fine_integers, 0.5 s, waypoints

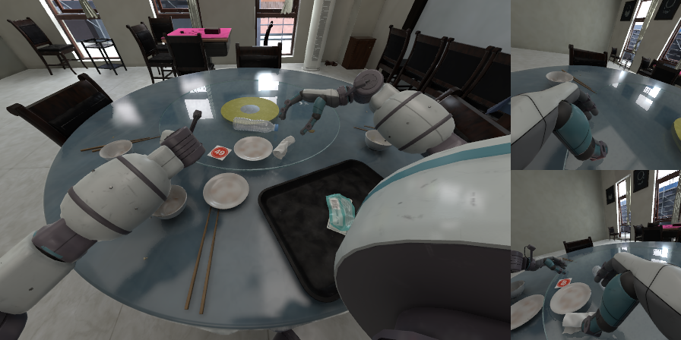R 511 -592 140, 22 65 -72, 97 -9 22, 83, tips 22 6 153, 30 109 154, 6 110 154. L 794 -303 62, 36 -62 -70, -89 -46 -4, 62, tips 21 -17 154, 30 -99 155, 7 -99 154. Camera 230 -60 479, 46 -52 -71, -75 -66 0
51058,-59159,14015,-18804,-18614,-9493,8281,2157,593,15347,2976,10867,15420,589,10961,15447,79416,-30337,6168,22127,-13688,9590,6161,2111,-1680,15352,2974,-9895,15453,673,-9867,15437

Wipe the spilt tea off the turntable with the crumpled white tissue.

51860,-58062,7901,-18806,-18593,-9492,6588,2170,1354,15348,2971,9679,15520,594,9994,15450,79535,-30345,5259,22146,-13532,9344,6189,2087,-1688,15311,2968,-9884,15459,363,-9899,15565
